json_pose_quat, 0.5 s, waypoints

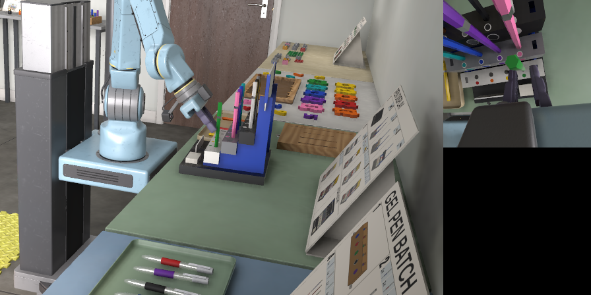R 407 -291 117, 68 3 -73, 5 -100 0, 19. Base. Camera 667 -1573 494, -17 93 -31, 97 21 9
{"arm": {"position": [0.407, -0.291, 0.117], "rotation": [0.008, -0.930, -0.025, -0.365], "gripper": 0.019}, "base": [0.000, 0.000, 0.000]}

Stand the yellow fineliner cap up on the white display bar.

{"arm": {"position": [0.377, -0.247, 0.197], "rotation": [0.008, -0.942, -0.024, -0.334], "gripper": 0.014}}
